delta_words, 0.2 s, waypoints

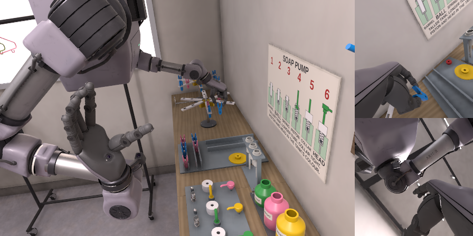R -124 161 385, 61 -75 -26, -75 -65 9, 96, tips 15 -12 123, 26 105 124, 5 106 125, -16 106 122, -40 102 103. L 147 534 1199, 0 100 0, -100 0 8, 10, tips 14 -28 124, 22 -61 125, 5 -44 63, -12 -42 56, -28 -39 51. Base. Camera 747, -6 44 90, 99 14 0

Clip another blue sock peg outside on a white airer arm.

R right 0 tipaway 0t500500500i500500500m500500500r500500500 L right 52 up 24 away 81 cw 7 close 10t504488497i499512495m500500500r500499500l500500500 B500500500
